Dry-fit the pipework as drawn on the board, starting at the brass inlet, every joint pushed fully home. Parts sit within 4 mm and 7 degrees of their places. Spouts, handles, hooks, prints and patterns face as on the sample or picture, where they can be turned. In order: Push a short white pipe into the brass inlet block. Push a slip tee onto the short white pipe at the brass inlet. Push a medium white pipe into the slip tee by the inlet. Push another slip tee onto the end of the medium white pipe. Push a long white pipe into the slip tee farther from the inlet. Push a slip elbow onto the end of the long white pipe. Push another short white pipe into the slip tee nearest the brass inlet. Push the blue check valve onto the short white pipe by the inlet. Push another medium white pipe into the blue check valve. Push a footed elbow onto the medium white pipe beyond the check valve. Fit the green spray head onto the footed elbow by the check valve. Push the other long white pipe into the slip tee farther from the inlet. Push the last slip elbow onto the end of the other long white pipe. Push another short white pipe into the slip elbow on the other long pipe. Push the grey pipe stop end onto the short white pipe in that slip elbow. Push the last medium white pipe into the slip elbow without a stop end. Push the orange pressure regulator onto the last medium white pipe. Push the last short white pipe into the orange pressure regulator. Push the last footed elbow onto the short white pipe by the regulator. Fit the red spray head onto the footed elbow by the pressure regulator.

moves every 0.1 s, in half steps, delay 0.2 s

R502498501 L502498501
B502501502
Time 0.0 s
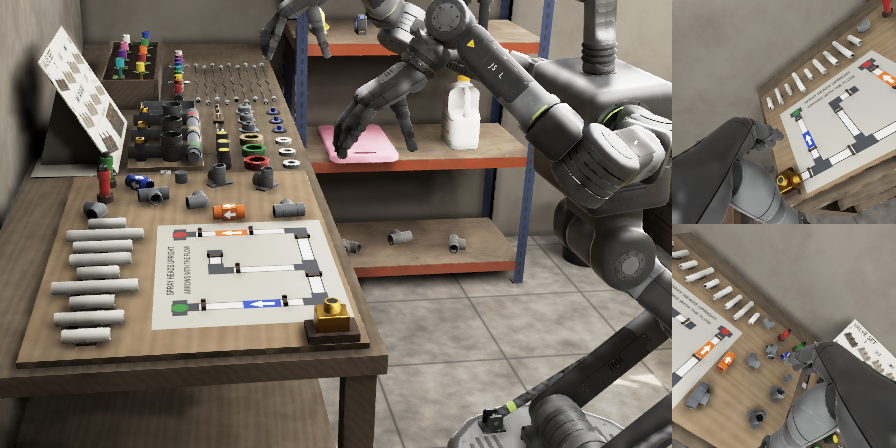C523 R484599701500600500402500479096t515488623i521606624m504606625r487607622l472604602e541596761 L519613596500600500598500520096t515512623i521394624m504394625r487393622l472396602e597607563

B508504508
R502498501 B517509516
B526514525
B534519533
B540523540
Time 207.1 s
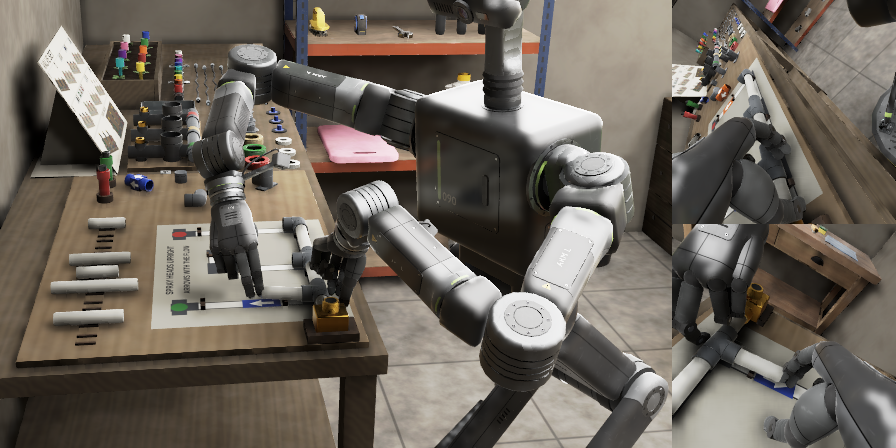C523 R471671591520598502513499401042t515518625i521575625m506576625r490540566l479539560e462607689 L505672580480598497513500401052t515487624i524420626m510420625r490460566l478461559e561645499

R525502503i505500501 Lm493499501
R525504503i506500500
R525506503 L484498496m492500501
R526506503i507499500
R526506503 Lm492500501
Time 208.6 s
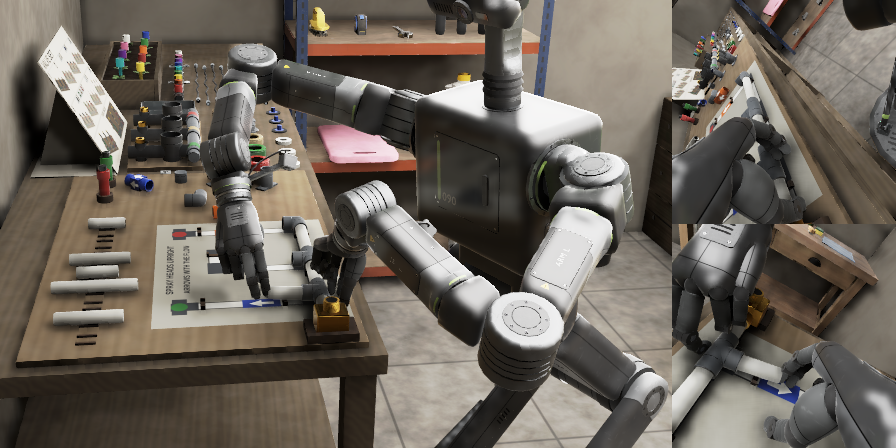C523 R473671590520598500511498401042t515518625i523574625m506576625r490540566l479539560e462607689 L505672580481598498511500401052t515487624i524420626m508420625r490460566l478461559e561645499

R534512506i508502500 L472498490
Ri509503501 Lm489500501
Ri509504501
R526512505 L480500490
R511512504i509505501 L495500492t499500501
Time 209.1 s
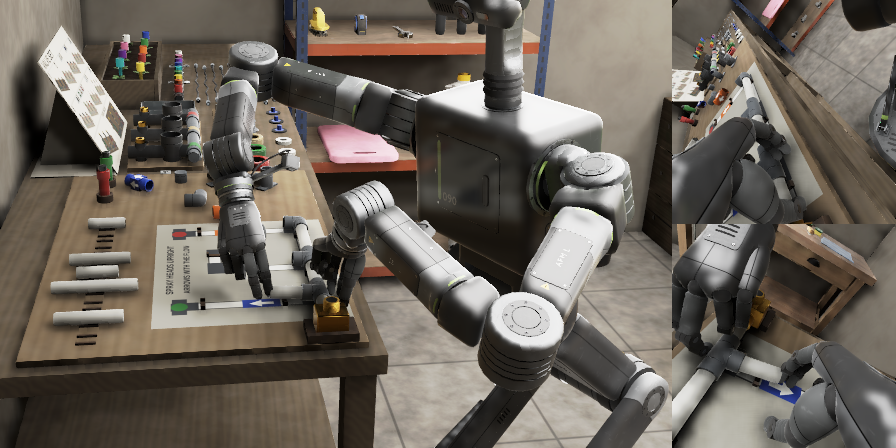C523 R474671590520598500510498401041t515518625i523573625m506576625r490540566l479539560e462605689 L505672580481598499510500400052t516487624i524420626m508419625r490460566l478461559e561645500

R499510502 L507500494m489501501
R488508498 L517500496t499500500m491502500
R486502497i506503500 L518498498m493503499
R491500497i502502500 L515496501m497503499
R495496496i499501500 L510496502m500502499
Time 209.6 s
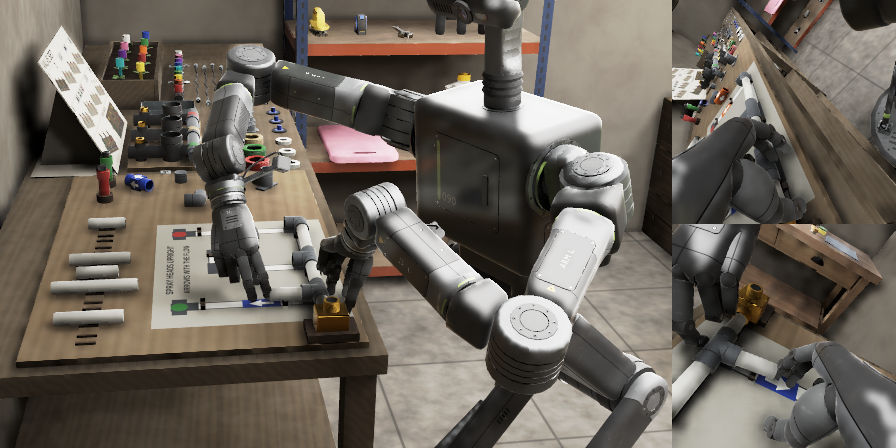C523 R471673590521598502513499401043t515518625i531576626m506576625r490540566l479539560e462607688 L508672580479598498513500401053t515487625i524420626m498418626r490460566l478461559e563646498

Ri494499500 Lm503500500
Ri493498500 Lm507499500
Lm507499500
Ri497498500 Lm505499500
R502494501t500495500i499504500m500505501 Lm504500500
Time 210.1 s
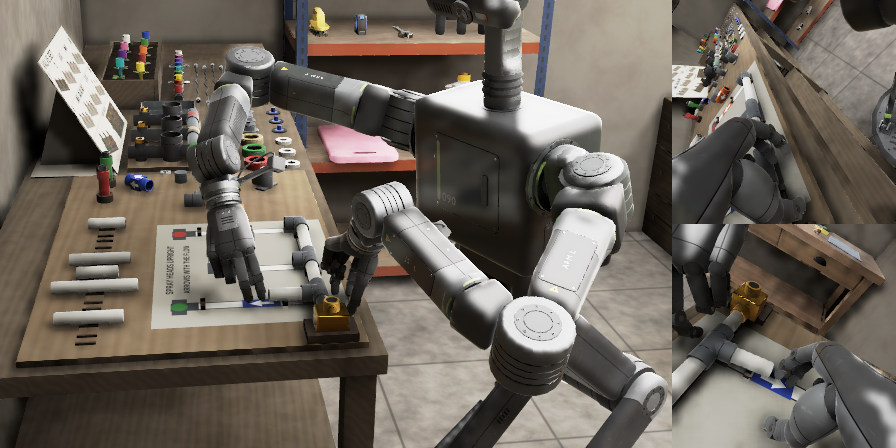C523 R469672589521598503515500401043t515518625i526577626m506576625r490540566l479539560e461607686 L509672580479598497515500401052t515487624i524420626m501420625r490460566l478461559e564646498

R502488501t500490500i499509500m500509501
R498476510500502500500t500491500m500509500
R489466524499504502500
R476464547499508502500
R463472571500512504500e534502570
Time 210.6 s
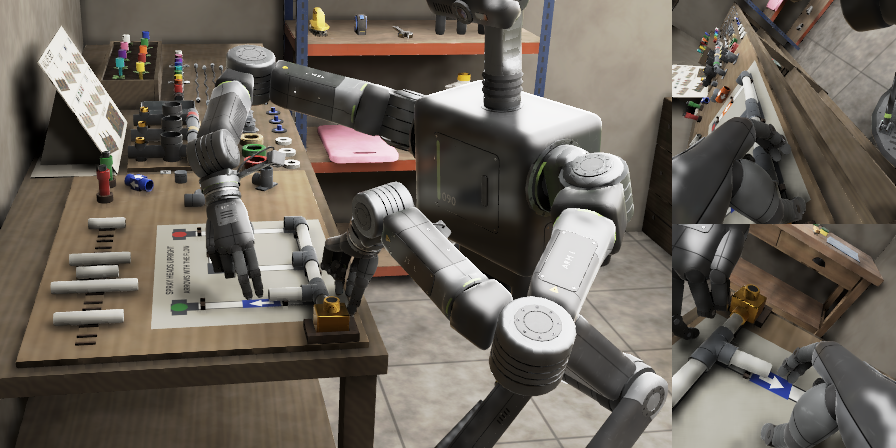C523 R469669591521598503514500401060t515510625i524584626m506584626r490540566l479539560e462607688 L509672580479598497515500401052t515487624i524420626m506420625r490460566l478461559e564646498

R451482591500516504500e542514582
R446490599500516504500e548520582
R445496601500516504500
R445496597500516504500
R446498599502518505500
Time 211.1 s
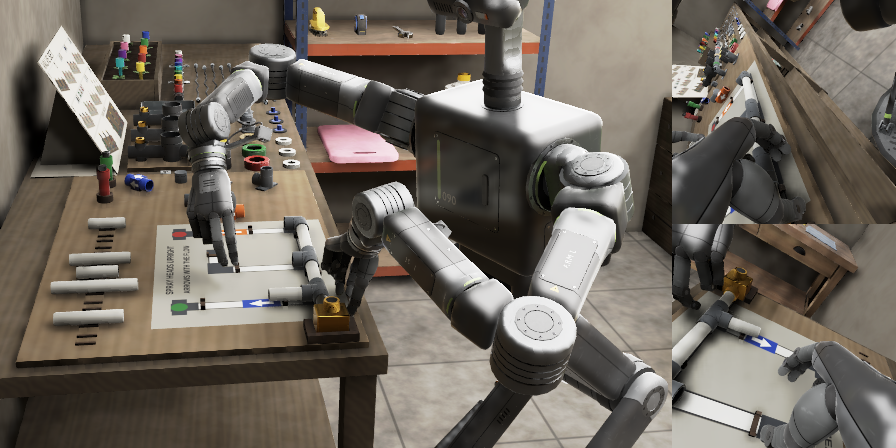C523 R457664612517598500502500400062t515509625i524585626m506586625r490540566l479539560e471609706 L509672580479598497515500401052t515487624i524420626m506420625r490460566l478461559e565646498

R447498597502518505500
R446496599502516505500
R447496597502516505500
R444498599502516505500
R445498597502516505500
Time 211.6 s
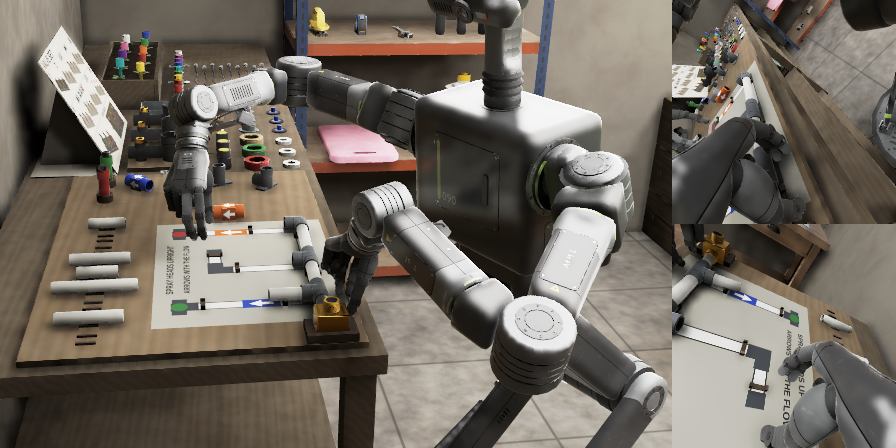C523 R442664638513599498487500401062t515509625i524585626m506586625r490540566l479539560e484617721 L509672580479598497515500401052t515487624i524420626m506420625r490460566l478461559e565646498

R446498599502518505500
R447498597502518505500
R447498597502516505500e518514509
R445496597502516505500e511514506 Le498494499
R444496599502518505500
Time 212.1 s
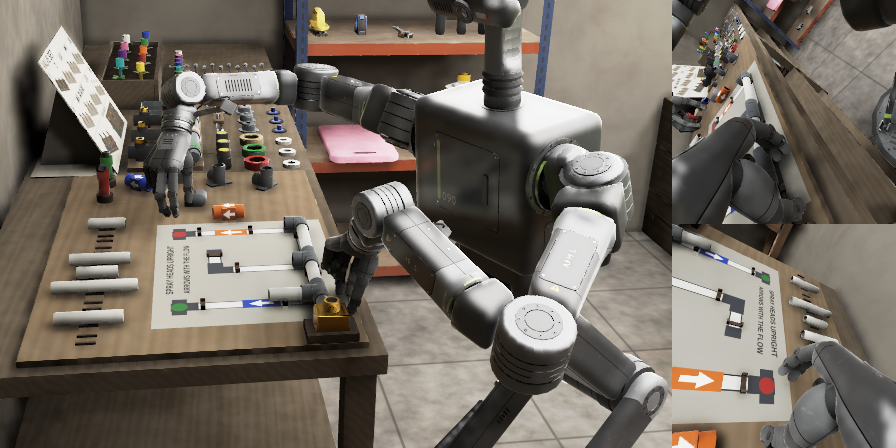C523 R428664664509600497471500404062t515509625i524585626m506586625r490540566l479539560e493622728 L509672580479598497515500401052t515487624i524420626m506420625r490460566l478461559e565646498

R444496599502518505500
R446500599504518506500
R445498597504516506500
R445498595504516506500
R447498591502516505500
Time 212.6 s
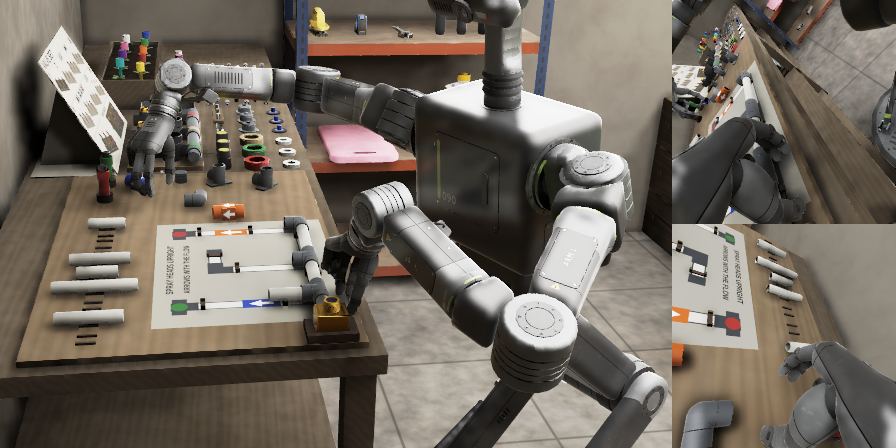C523 R413664690504600498457500410062t515509625i524585626m506586625r490540566l479539560e494623728 L509672580479598497515500401052t515487624i524420626m506420625r490460566l478461559e565645497

R453500585503516503500
R461502571503512503500
R471504549503508503500
R483504528503506503500
R493502512
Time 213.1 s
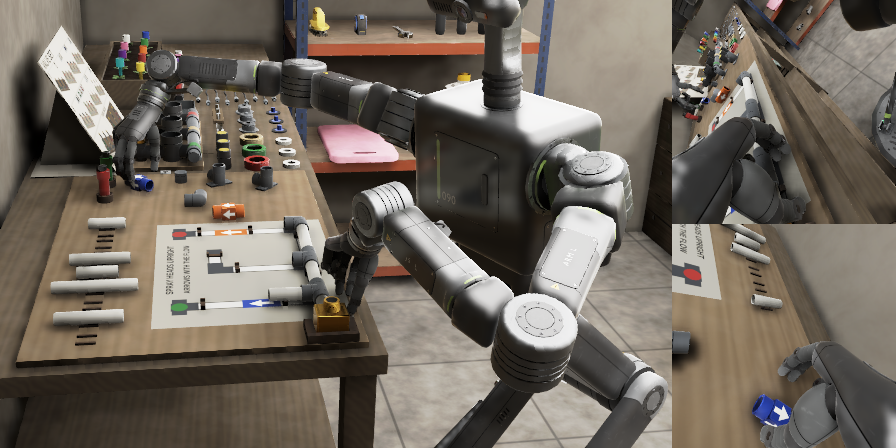C523 R400665712501600499446500416062t515509625i524585626m506586625r490540566l479539560e487619724 L509672580479598497515500401052t515487624i524420626m506420625r490460566l478461559e565645497

hold
hold
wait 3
R505496498
hold
hold
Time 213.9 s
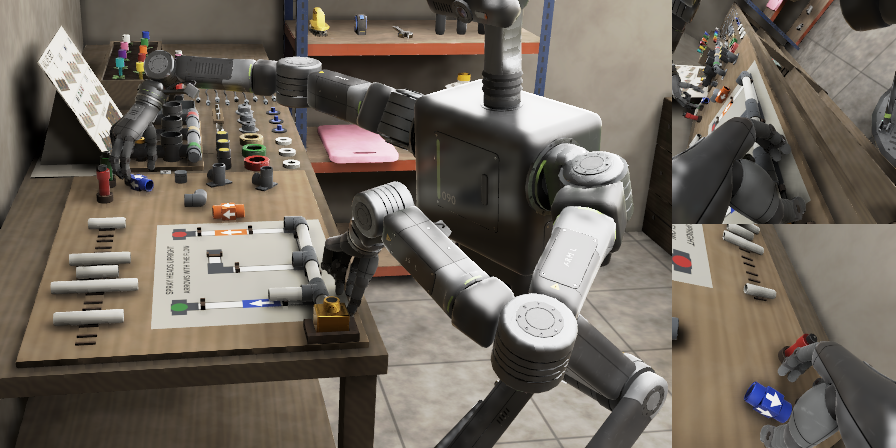C523 R398666714500600500444500417062t515509625i524585626m506586625r490540566l479539560e484618722 L509672580479598497515500401052t515487624i524420626m506420625r490460566l478461559e565645497

hold
R501506498t500506500i500496500m500494500
R501514498t500511500i500491500m500489500
R503524499t500512500i500489500m500488500
R503526497500502500500t500511500i500488500m500488500
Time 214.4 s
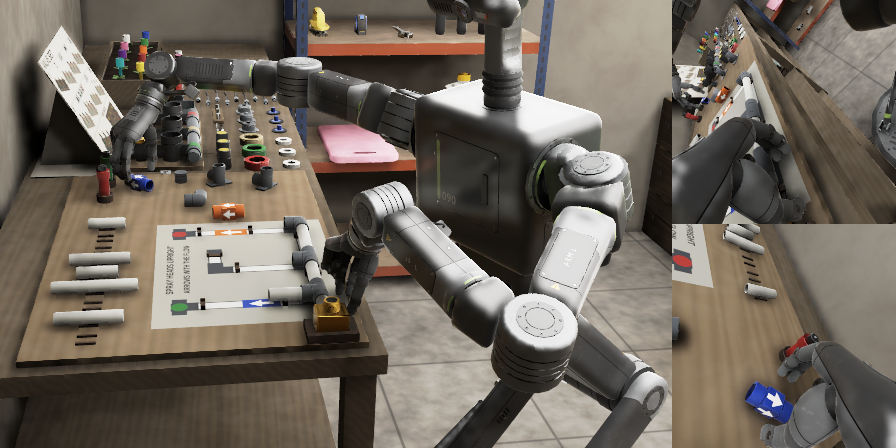C523 R398667714500600500444500417056t515511625i524583626m506583625r490540566l479539560e485618722 L509672580479598497515500401052t515487624i524420626m506420625r490460566l478461559e565645497

R503522499t500510500i500488500m500489500
R503514499t500508500i500493500m500495500
Rt500504500i500495500m500496500
Rt501507498i500495499m500496499
Rt502521493i498487496m500489496r500501498l500500498
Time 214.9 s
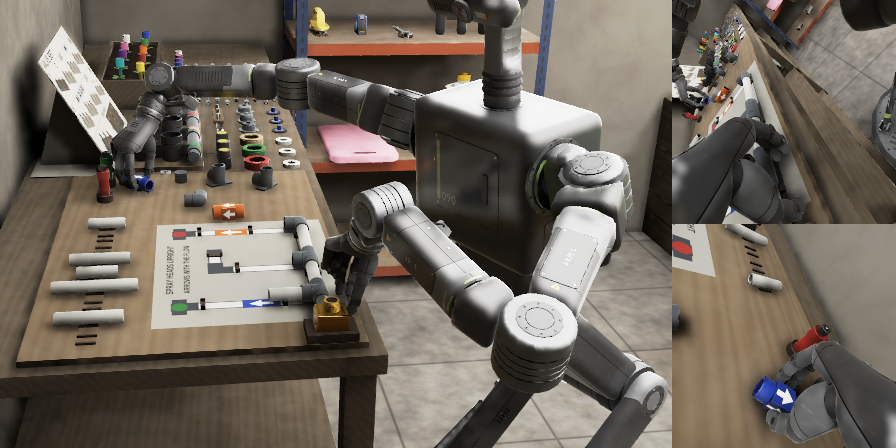C523 R398673714500600500443500418026t515526625i524567626m506567625r490540566l479539560e485619722 L509672580479598497515500401052t515487624i524420626m506420625r490460566l478461559e565645497

Rt503532487i498483494m500485493r500500497
Rt503526490i498486495m500487494l501500497
Rt502524492m499487495r500500497
Rt502521493i498487496m499489496r500500497l501501497
Rt502519495i498489497m499490497r500500497
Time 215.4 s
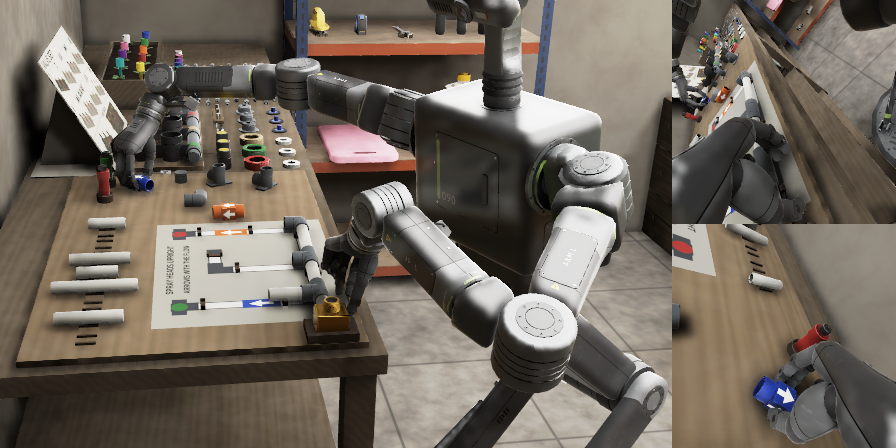C523 R398673714500600500443500418022t515528624i524565625m507565625r490540563l479539557e485619722 L509672580479598497515500401052t515487624i524420626m506420625r490460566l478461559e565645497

R503490499t502515496i499491498m500492498r500500497l500500498
R504482495t501512497i499493498m500494498r500500497l500500498
R511468483500496500500t501509498i500495499m500496499l500500498
R519460466500494500500t501507499i499496499m499497499r499501498l500501498
R533462440500490500500t501506499i499497499l500501499
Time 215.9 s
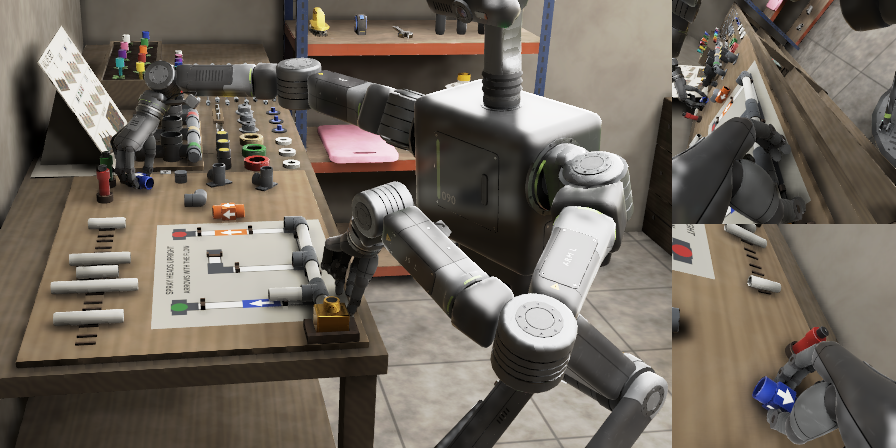C523 R399671714500600500444500417023t515527624i524564626m507565625r491540559l479540553e485619722 L509672580479598497515500401052t515487624i524420626m506420625r490460566l478461559e565645497

R545474419500488500500t501505499m500498499r499502500l500501500
R552484406500484500500t501504499i500498499r500501502l500500502
R554490401500484500500t500504499r500501503e525518514
R555494399498484499500t500508498i500496499m500497499r500500502e518516509
R555496399498484499500t501513497i499494499m500495498r500501500e509514503
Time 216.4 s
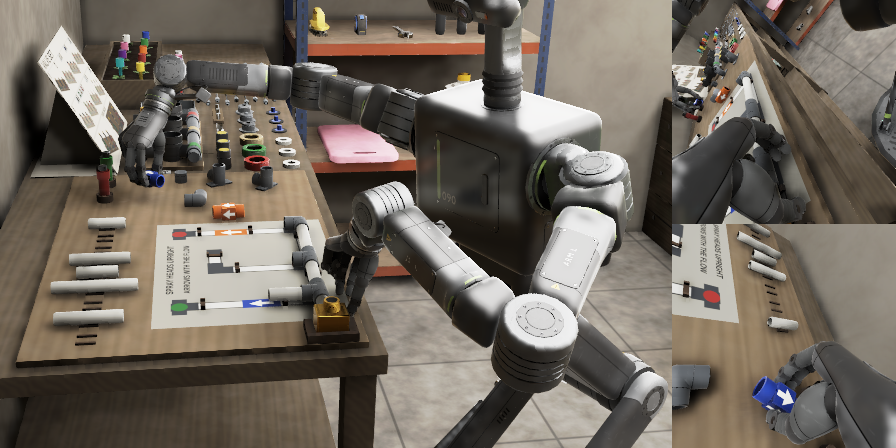C523 R408664695500600500453500412024t515526625i524565625m506565625r490541559l478541553e492622728 L509672580479598497515500401052t515487624i524420626m506420625r490460566l478461559e565645497

R555496399498484499500t501519495i499491498m499492497r500501498l500501499
R554498401500484500500t502519494i499490497m499491496l500501498
R554498401500484500500t501517495m499491497r500501497
R553498398500482500500t501515496i499492498m500492497l500500498
R553498398498482499500t501514496m500493497
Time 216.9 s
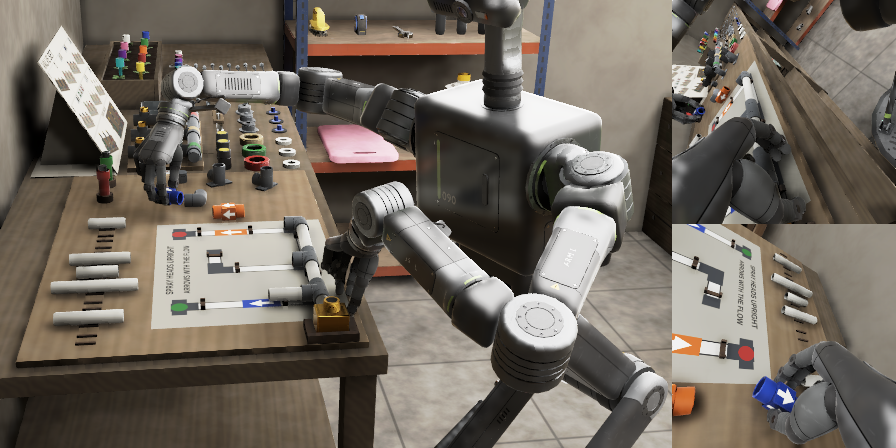C523 R422664670500600501466500406022t515527624i524564626m506565625r490542558l478541553e495624729 L509672580479598497515500401052t515487624i524420626m506420625r490460566l478461559e565645497

R555498399498484499500
R554496401498484499500t501513497i499493498m500494498
R554496401500484500500l501501500
R554496401500484500500
R555498399498484499500t502513497i499494498
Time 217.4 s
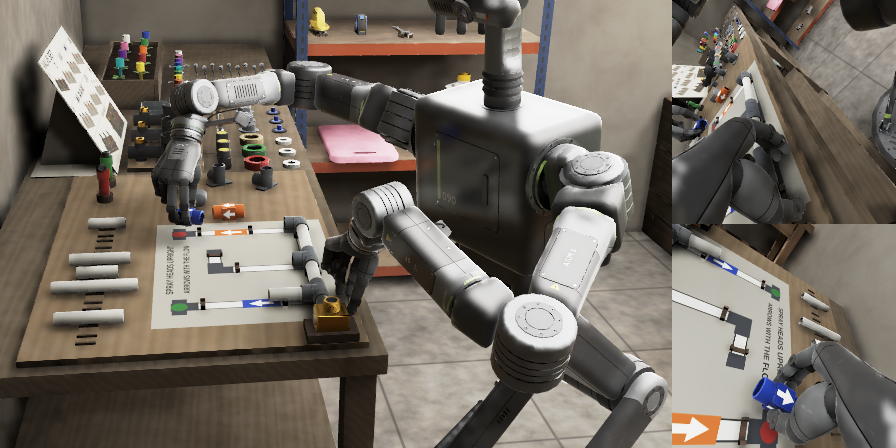C523 R435664643500600500480500402023t515527624i524564626m506565625r490543556l478541551e489620726 L509672580479598497515500401052t515487624i524420626m506420625r490460566l478461559e565645497

R554498401498484499500t502512497m499495498e455468455 Le497498501
R554498401500484500500t502511498i499495499e451462448
R555496399499484502500e448464438
R555498399498484499500t501513497i499494499e449466430
R554498401498484499500t501512497e453466427
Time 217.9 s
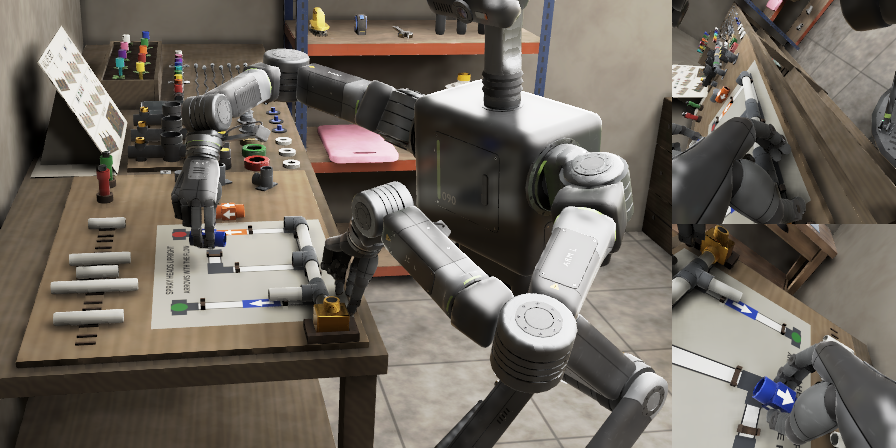C523 R449664618500600501495501400023t516526624i524565626m506565625r490543556l478542551e478613715 L509672580479598497515500401052t515487624i524420626m506420625r490460566l478461559e565645497

R553498403500484500500t500510498m500496499e454466417
R555502403500484500500t500508498i499495499e457474414
R551504408497486501500t500506499i499496499m500497499r500500501l500499501e464480412
R541510424497488501500t501505499i499497499m500497499r500499502l500499502e473486424
R532516444500490500500t501504499i500497499m500498499r500499503e481490437
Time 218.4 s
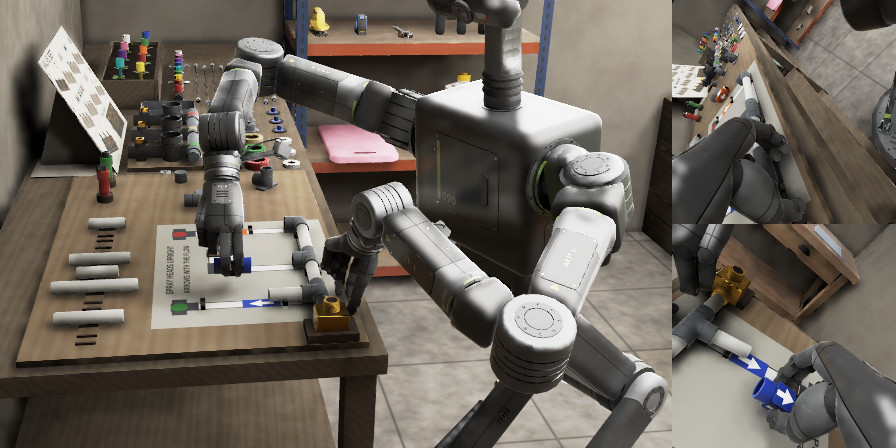C523 R462665592500600501509501400024t515526625i524565626m506565625r490543556l478542551e465604694 L509672580479598497515500401052t515487624i524420626m506420625r490460566l478461559e565645497

R520516469r500499503l501499503
R511516489t500505499r500499503
R503508499t500509498i499496499m500497499
Rt501514497i499494498m500495498r500500499l500500499
Rt501516496i499493498m500494498r500500497l500501498
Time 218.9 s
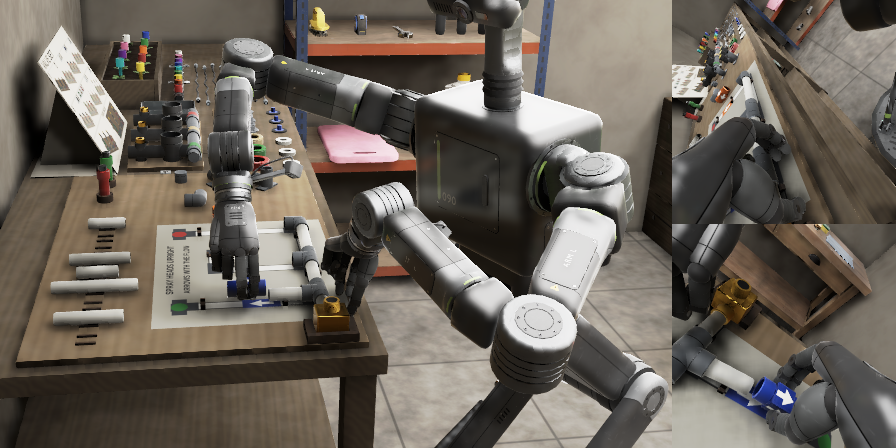C523 R468669581500600501515501401024t515525625i524564626m506565625r490541561l479540555e460602680 L509672580479598497515500401052t515487624i524420626m506420625r490460566l478461559e564645497

Rt501515496
Rt501513497r500501497l500501498
Rt501512497l500501498
Ri499494498
Rt501511497m500495498r499501499
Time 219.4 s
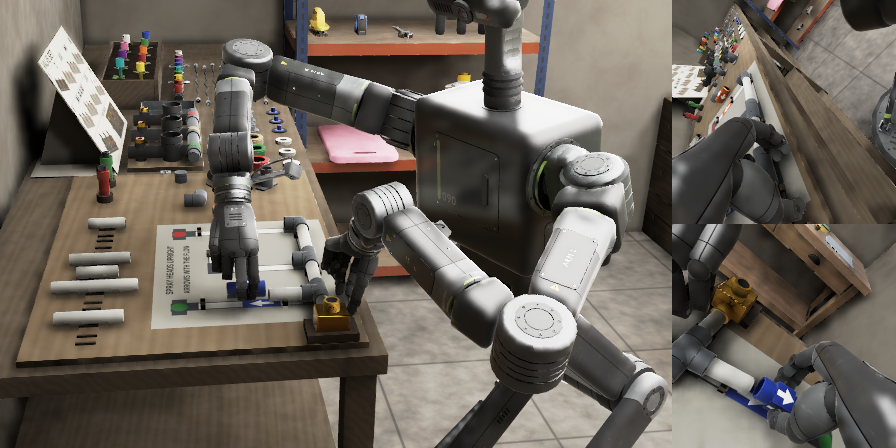C523 R467669581500600500515500401023t515527624i524564626m506565625r490542557l478541552e460602680 L509672580479598497515500401052t515487624i524420626m506420625r490460566l478461559e565645497

R502498501t501510498
Ri499494499
Rt502514497m499494498
Ri499493498
R502500501t502512497i499494498
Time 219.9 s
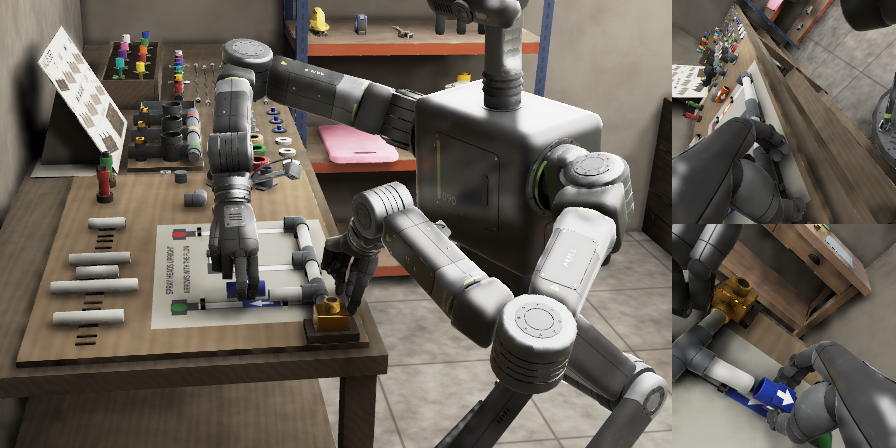C523 R467669581500600500515500401023t515526625i524564626m507565625r490543556l478542551e460602680 L509672580479598497515500401052t515487624i524420626m506420625r490460566l478461559e565645497

R504506500499500502500t501509498i499495499m500496499 L500498500
R506510500t501508498 L496498500
R506510500 L493498502
R504506500t500506499i500496499m500497499r500499501l501499501 L491496501501500498500
R504504500499500502500t500505499r500499502l501499502 L491496501
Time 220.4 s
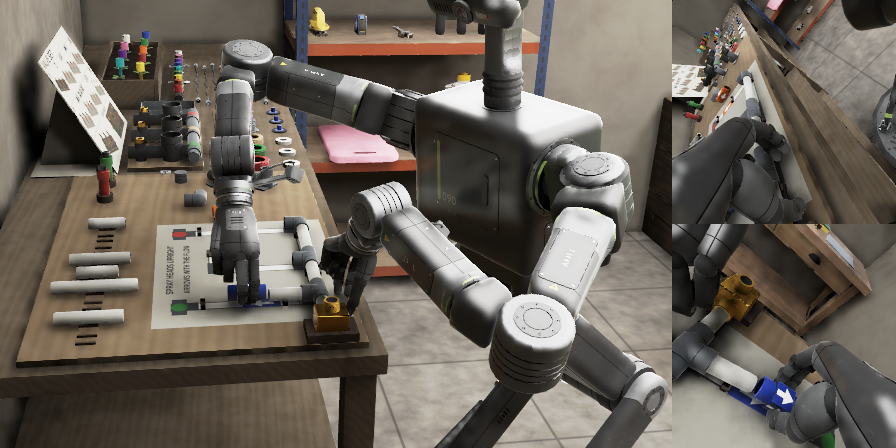C523 R468671582499600500515500401024t516526625i524565626m506565625r490543556l478542551e460603680 L508672580479598497515500401052t515487624i524420626m506420625r490460566l478461559e564645498

R506502500i500497499m500498499r500499503 L493496502
R508500501t500504499r500499503l500499503 L496498500
R510498502500502500500r500499503 L498498499
R511498504t501507498 L496498499
R513500505500504500500t501512498i499495499m500496499r500501500l501500500 L496498499
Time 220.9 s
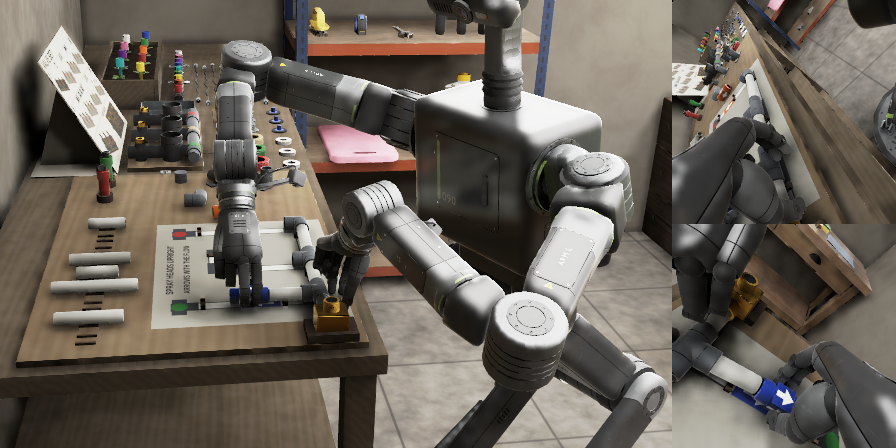C523 R469672582499600500515500401024t515525625i524564626m506565625r490541560l478540554e460603680 L506672580480598497515500401052t515487624i524420626m506420625r490460566l478461559e562644499

R515500506t502516496i499493498m500493498r500501498l501501498 L496498499
R515500506t504519495i499491497m500491496r500501497 L496498499
R513500505t505515496i499492498m499492497l500501498 Lm498499500
Rt505512497i499494498m499494497r500501497l500500498 L503498499
R506500500t506510498m500495498l500501498 L506498500
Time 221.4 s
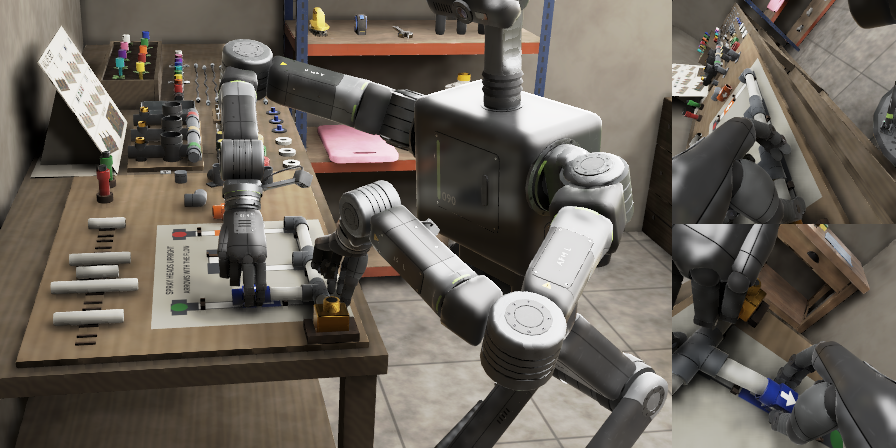C523 R470673583498600499512500401022t513527624i524564626m507565625r490542559l479541553e460603681 L505672580480598498514501401052t515487624i524420626m508420625r490460566l478461559e562644499

R502500501i499495498 L508498501
Rt506512498i499494499 L506498500m498500500
Rt505514497i499493499m499494498
R504498500t505516496i499492498m499493498
Rt505514497
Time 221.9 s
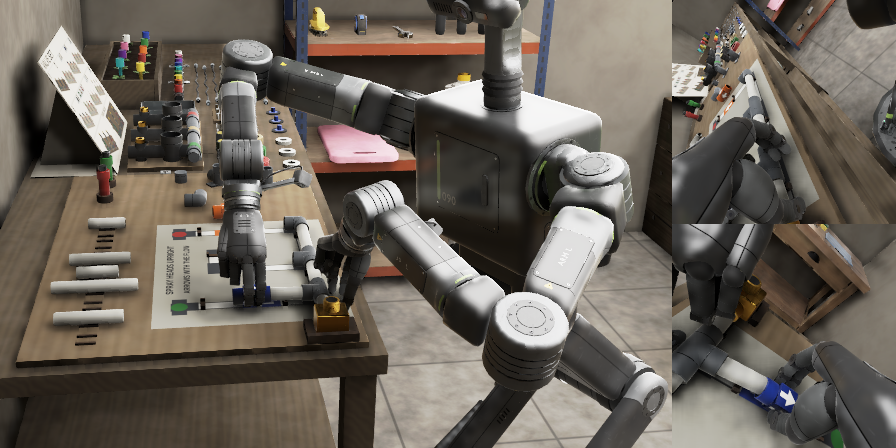C523 R470673583499600500512500401023t514527624i524564626m506565625r490543556l478542551e460603681 L506672580480598497515500401052t515487624i524420626m505420625r490460566l478461559e562644499

Rt502507499i500496499m500497499 Lm500500501
R502498501t500501500i500501500m501500500
Rt500499500m500501500 Lm501500500
Rt500499500i500502500m500502500
R502496501t500498500i500502500m500502500
R502490501t500497500i500503500m500503500
R500478500t501492500i500509500m500508500r500499502l501498502
R497462501499498502500t501494500r500497504l500499503
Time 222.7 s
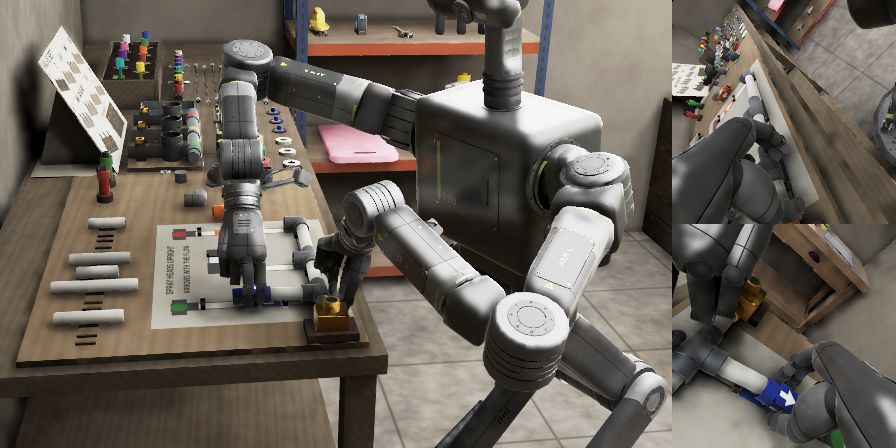C523 R470673583499600500513500401027t514524625i524567626m506567625r490543556l478542551e460603681 L506672580480598497515500401052t515487624i524420626m506420625r490460566l478461559e562645499

R484458509500498506500r500498506l501498505
R463466518500498513500m500502500r500499504l500499504e510490525
R447482527498498516500e512496532
R442500530496498516500r500500502l500500502
R452518527497498514500r500500502
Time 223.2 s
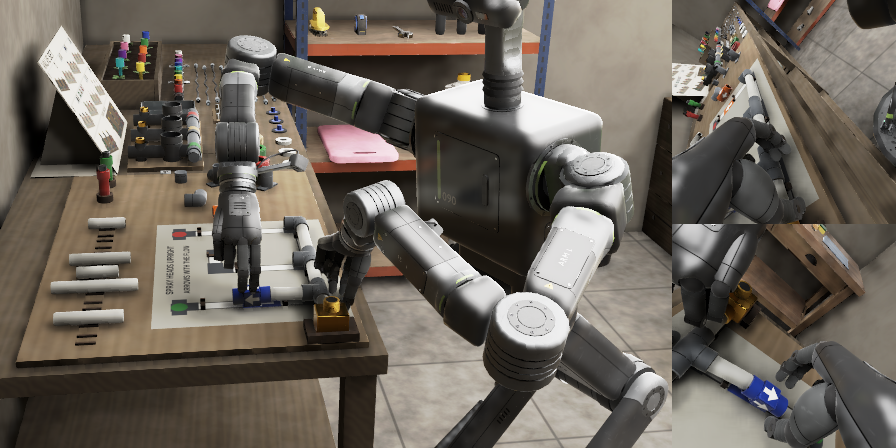C523 R466665585494600499514500401042t515518625i524576626m506575625r490540562l479540556e462601685 L506672580480598497515500401052t515487624i524420626m506420625r490460566l478461559e562644499

R470532517498498510500r500500502l500500502
R487532506r500500502
R498522499r500500502
R503510499
Rl501499501
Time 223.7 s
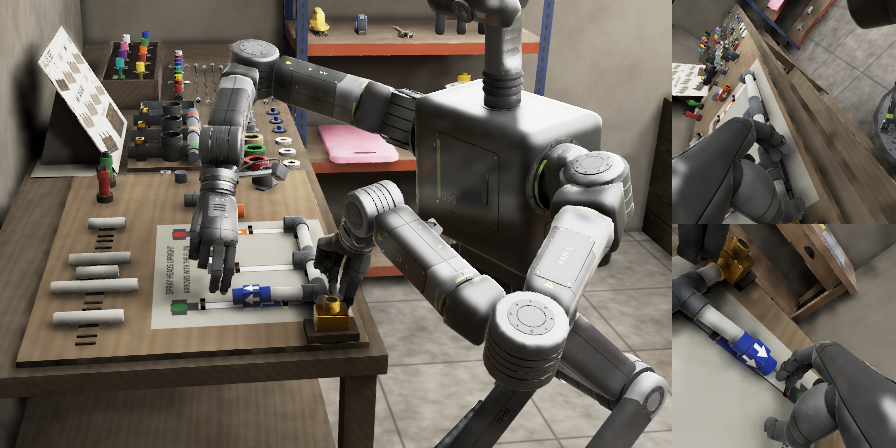C523 R455670590485599497515499401043t515518625i524576626m506575626r490540565l478540558e463605690 L506672580480598497515500401052t515487624i524420626m506420625r490460566l478461559e563644499

hold
hold
R508498501 L500498500
R514498503502502501500 L498498499
R524498505 L488498498
R528498506 L481498495
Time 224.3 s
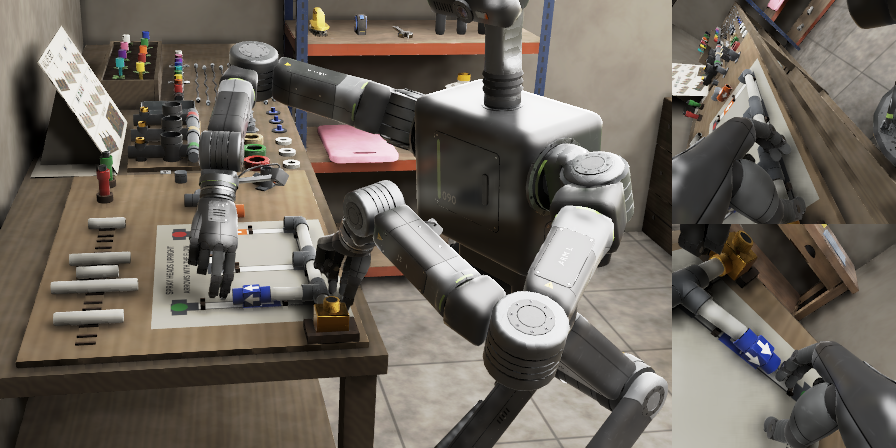C523 R455672590485599497515500401043t515518625i524576626m506575626r490540566l479539560e463605690 L506672580480598497515500401052t515487624i524420626m506420625r490460566l478461559e562644499

R526500503 L481500495
R523504502 L485500494
R522504499i502501500 Lt499500500m497499501
R522504499i503501500 L488500493
R523502500i504501499 L486500493
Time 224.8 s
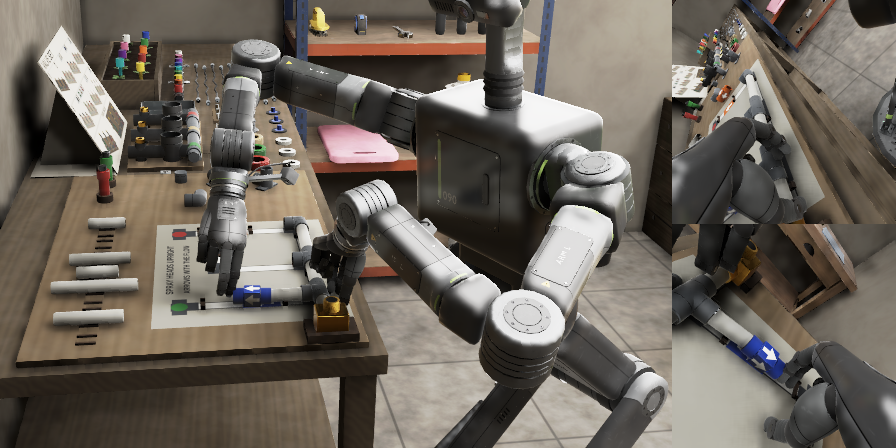C523 R459671591484599498513500401042t515518625i520575626m506575626r490540566l479539560e463605691 L505672581481598498513501401051t516487624i524420626m510421624r490460566l478461559e561644499

R525502501i505501500 Lt498500500m495498502
R525502501i506501500e500496500 Lt497500500
R527506502i507501500e500494496 L486500493m494499502
R527506502i507500500 Lm493498502
R527506502i508500500 Lt496500500
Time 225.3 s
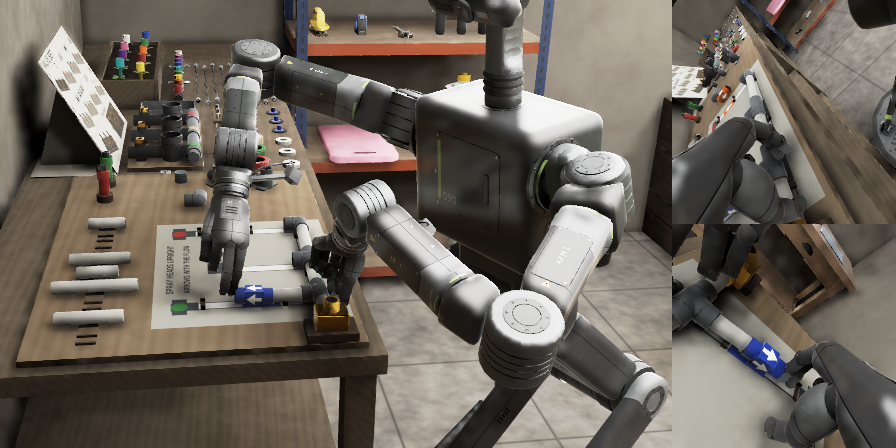C523 R460671591484599497512499401043t515518625i519576625m506575626r490540566l479539560e464605691 L505671580481598498513501401051t517486624i524420626m510420625r490460566l478461559e561644499

R529506502i508498500 Lm492499501
R529506502 L486500493t496501500
R532506501i509497500 Lt496501500m492499501
Lt496501500m491499501
R531508503i509496500 Lm491499501
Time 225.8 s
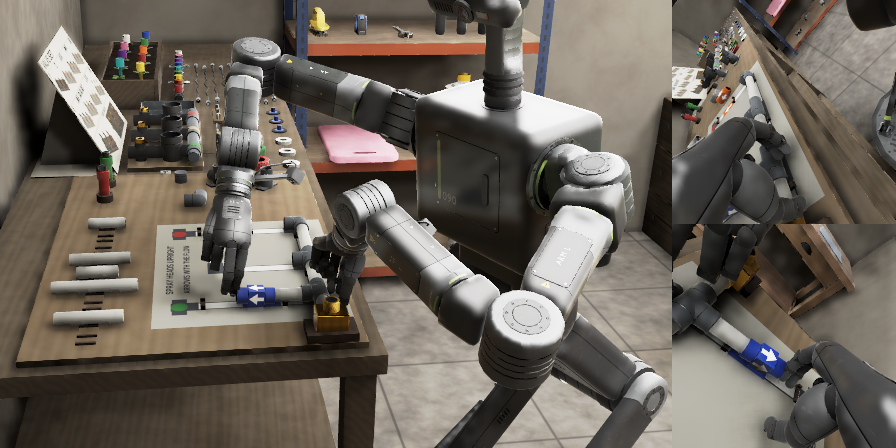C523 R460670590483599497511499401044t515518625i520577625m506575626r490540566l479539560e464604691 L505671580481598499512501401051t516486625i524420626m509420625r490460566l478461559e561644499

R531508503 L484500492m491499501
R531508503i509495500 Lm491499501
R531510503i509495500
R535510504i509496500 L478500490
R538510506i509497500 L474500488t498502500m491499501
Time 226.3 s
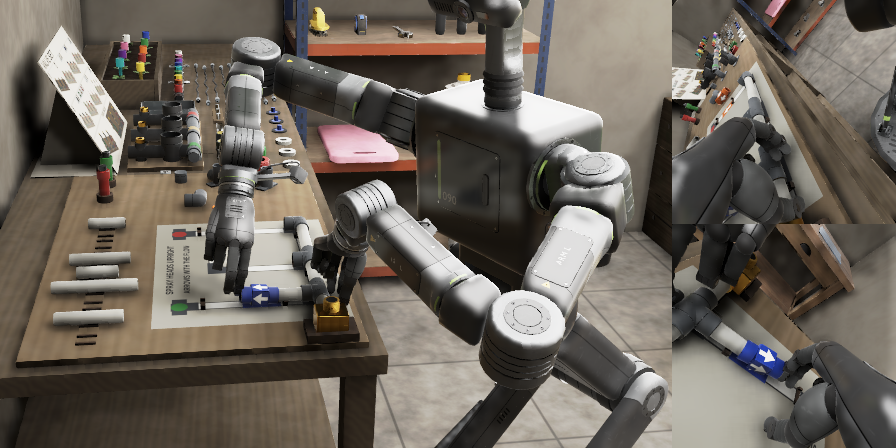C523 R462670590483599497511499401043t515518625i522576625m506575626r490540566l479539560e464604691 L505672580482598499511501401051t514486625i524420626m507420625r490460566l478461559e561644499

R538512508 L473502488t498502499
R537514510i509499500
R537516510 Lt498503499
R533518508 L476502489t499503500m491500501
R523516507i510499499 L486502491t499502500
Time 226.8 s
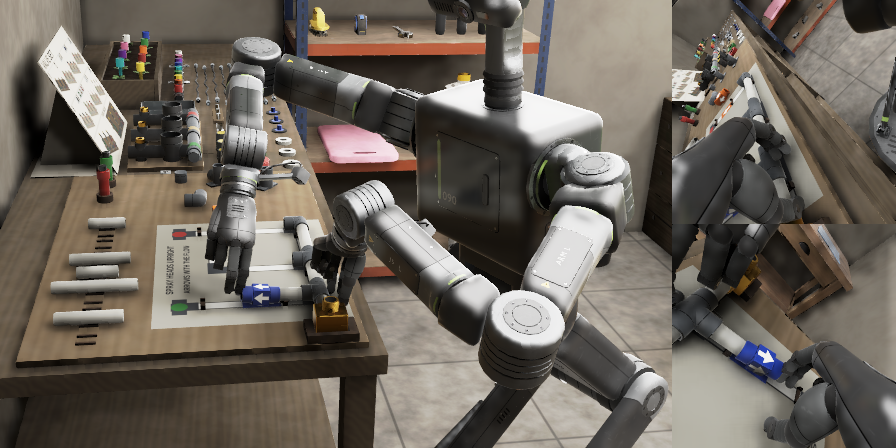C523 R462670590483598497509498400042t515518625i523574626m506575626r490540566l479539560e464604691 L505672580482598499510501401051t514486624i524420626m507419625r490460566l478461559e561645499

R509514503 L501502492
R497510501 L513502494m491501501
R490508498 L520502497
R493506497i505500500 L520500499t501499501m496503500
R494504498i502500500 L515498501t502499501m500503500
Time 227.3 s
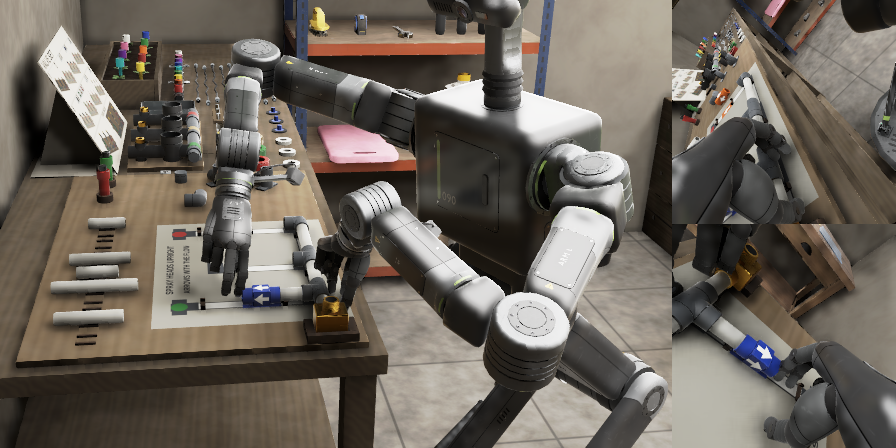C523 R460671591484599497511499401042t515518625i528573625m506575626r490540566l479539560e464605691 L507672580480598499512501401054t513488624i524420626m502417626r490460566l478461559e563645498

R501500498i500501501 Lm505501499
Ri498502501 Lt501499500m507500499
Lm506500500
Ri497501500 Lm504499500
Rt500499500i495502500m500502500 Lm502500500
